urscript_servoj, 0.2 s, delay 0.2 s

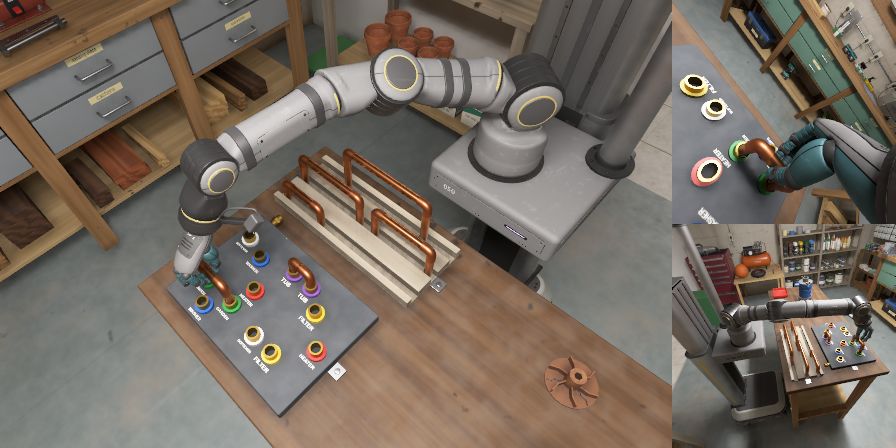R joints -141 -70 -122 40 -52 60 -11, 653 -190 87, -17 -8 -98, 98 5 -17, 10, tips 13 26 105, 17 49 106, 4 49 105. Torso joints 535. Base. Camera 748 269 768, -38 -45 -81, -71 70 -6
servoj([-2.4639, -1.2141, -2.1258, 0.6941, -0.9054, 1.0441, -0.1887])
rq_move(223)
set_thumb([0.013, 0.026, 0.105])
set_index([0.017, 0.049, 0.106])
set_middle([0.004, 0.049, 0.105])
set_torso([0.535])
set_base([0.000, 0.000, 0.0000])

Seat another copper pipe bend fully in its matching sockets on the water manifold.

servoj([-2.4484, -1.2266, -2.1330, 0.7329, -0.9155, 1.0057, -0.1740])
rq_move(255)
set_thumb([0.014, 0.046, 0.098])
set_index([0.017, 0.040, 0.103])
set_middle([0.004, 0.041, 0.102])
